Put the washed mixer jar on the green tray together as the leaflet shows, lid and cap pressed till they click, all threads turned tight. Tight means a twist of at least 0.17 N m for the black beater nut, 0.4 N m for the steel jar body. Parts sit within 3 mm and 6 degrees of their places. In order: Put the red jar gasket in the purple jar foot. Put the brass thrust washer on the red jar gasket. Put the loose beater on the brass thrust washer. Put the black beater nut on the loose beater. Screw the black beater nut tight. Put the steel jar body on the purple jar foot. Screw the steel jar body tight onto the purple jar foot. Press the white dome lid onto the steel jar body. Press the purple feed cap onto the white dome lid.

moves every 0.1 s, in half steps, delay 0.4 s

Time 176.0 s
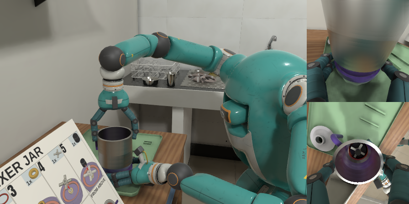C518 R471594454499600501599500514098t500441646i512556647m488557646e504535521 L470621450421525556556493583095t500558646i512444647m488446647e579605376

R496504499500572500500
R496504499500556502500
R496504499498542502500
R496504501498524500500
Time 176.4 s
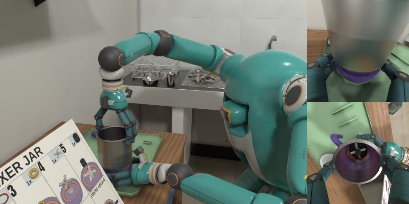C518 R471594454501600501575501434098t500441646i512556647m488557646e505532519 L470621450421525556556493583095t500558646i512444647m488446647e579605376

hold
R496504501500506500500
hold
Rt500519501i500484501m500482501
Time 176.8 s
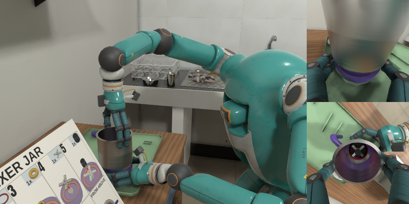C518 R471594454500600501549501413098t500441646i512556647m488557646e506531519 L470621450421525556556493582095t500558646i512444647m488446647e578604375

R496502501t500506501i500495501m500494501
R496500501t500499500i500501500m500501500
R496498501t500498500i500502500m500502500
R496496501t500497500i500503500m500503500
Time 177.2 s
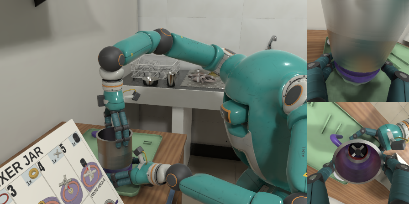C518 R471594454501600501547501412098t500441646i512556647m488557646e506531519 L470621450422525557557493582095t500557646i512444647m488446647e578603375

R498490500t500496500i500503500m500504500
R498486500t500492500i500509500m500509500
R500482500m500507500
R500476500t500496499i500505500
R500474500
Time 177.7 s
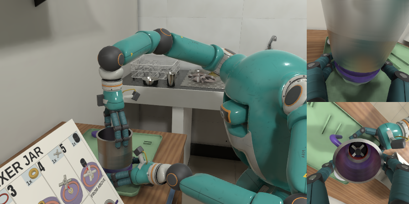C518 R471594454501600501546501411104t500439646i512560647m488560646e506531519 L470621450421525556557493582095t500558646i512444647m488446647e578604375

R500478498
R500488498
hold
hold
